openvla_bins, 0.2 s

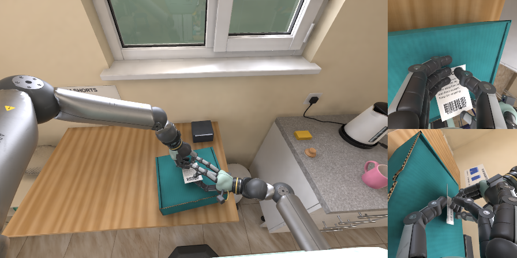R 13 203 659, -94 -7 34, -9 -89 -45, 10, tips 0 -19 144, 23 82 143, 0 10 144, -23 85 142. L -21 152 736, 33 61 72, 94 -26 -22, 4, tips 0 12 145, 23 -10 146, 0 -9 146, -23 -9 146. Base. Camera 769, 0 -66 -75

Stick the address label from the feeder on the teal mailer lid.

129 132 125 128 128 128 38 128 127 128 128 134 124 128 129 128 128 133 124 128 128 128 128 128 128 21 128 128 128 128 128 128 128 128 128 128 128 128 128 128 128
